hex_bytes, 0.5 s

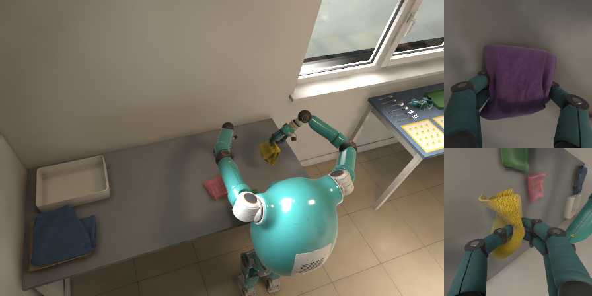R 387 1335 1195, -62 75 -22, -71 -66 -25, 7, tips 0 -15 144, 12 11 147, -12 9 147. L 119 1546 1277, -2 100 0, 51 1 -86, 61, tips 0 44 146, 12 -34 147, -12 -34 147. Base. Camera 1567, 5 76 65, 100 -7 0

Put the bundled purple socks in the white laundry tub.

800800800800800800FF3800800800800800800800800800800800800800800800BF58007527E08008977E88008A07E8800800800
